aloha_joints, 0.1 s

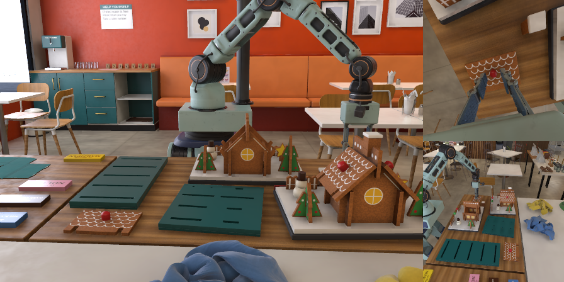R joints -53 45 4 88 -4 47 61, 337 465 44, 0 0 -100, -4 -100 0, 38. Torso joints 352. Base. Camera 1453 90 382, -97 -5 -24, -5 100 -1
[-0.932, 0.784, 0.077, 1.539, -0.068, 0.822, 1.073, 0.27, 0.352, 0.000, 0.000, 0.000]

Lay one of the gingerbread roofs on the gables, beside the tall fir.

[-0.940, 0.805, 0.068, 1.542, -0.075, 0.796, 1.080, 0.27, 0.352, 0.000, 0.000, 0.000]
